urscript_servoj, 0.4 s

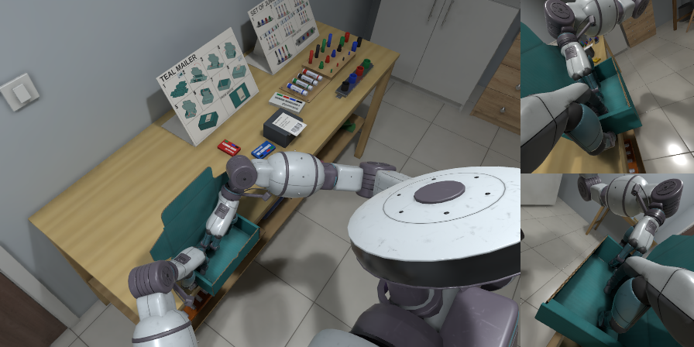R joints 58 37 -43 109 73 -75 -49, 608 -65 803, 10 2 -99, -7 100 1, 41, tips 21 28 152, 29 88 154, 6 90 154. L joints 44 28 -24 115 62 -86 -36, 578 83 806, -1 -3 -100, -23 97 -3, 30, tips 23 -39 151, 30 -83 153, 6 -96 153. Torso joints 453. Base. Camera 155 358 1920, 36 -50 -79, -80 -61 2
servoj([1.0071, 0.6480, -0.7424, 1.9005, 1.2787, -1.3096, -0.8527]) # right
rq_move(168) # right
set_thumb([0.021, 0.028, 0.152]) # right
set_index([0.029, 0.088, 0.154]) # right
set_middle([0.006, 0.090, 0.154]) # right
servoj([0.7607, 0.4971, -0.4165, 2.0012, 1.0789, -1.4995, -0.6259]) # left
rq_move(191) # left
set_thumb([0.023, -0.039, 0.151]) # left
set_index([0.030, -0.083, 0.153]) # left
set_middle([0.006, -0.096, 0.153]) # left
set_torso([0.453])
set_base([0.000, 0.000, 0.0000])

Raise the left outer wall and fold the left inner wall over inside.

servoj([1.0036, 0.6469, -0.7538, 1.8904, 1.2610, -1.3095, -0.8582]) # right
rq_move(161) # right
set_thumb([0.022, 0.026, 0.153]) # right
set_index([0.030, 0.090, 0.155]) # right
servoj([0.8177, 0.5099, -0.4565, 1.9596, 1.1493, -1.5453, -0.7629]) # left
rq_move(235) # left
set_thumb([0.023, -0.060, 0.144]) # left
set_index([0.030, -0.066, 0.149]) # left
set_middle([0.006, -0.089, 0.152]) # left
set_base([0.000, 0.000, -0.0004])
